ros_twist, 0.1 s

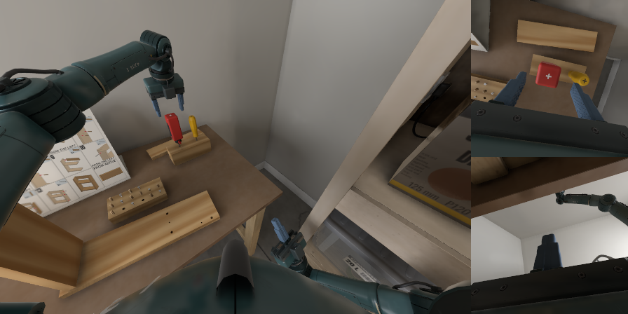R 349 -133 16, 55 46 70, -64 77 -1, 0. L 670 244 252, 21 16 -96, 59 -81 0, 75. Base. Head 0 42. Camera 113 0 516, 74 0 -67, 0 -100 0

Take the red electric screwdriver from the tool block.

right_twist: {linear: {x: 0.000, y: 0.000, z: 0.000}, angular: {x: 0.00, y: 0.00, z: 0.00}}
right_gripper: {position: 0.000}
left_twist: {linear: {x: 0.016, y: 0.011, z: -0.114}, angular: {x: 0.00, y: 0.00, z: 0.00}}
left_gripper: {position: 0.075}
cmd_vel: {linear: {x: 0.000, y: 0.000}, angular: {z: 0.00}}
head: {pan: 0.00, tilt: 0.00}
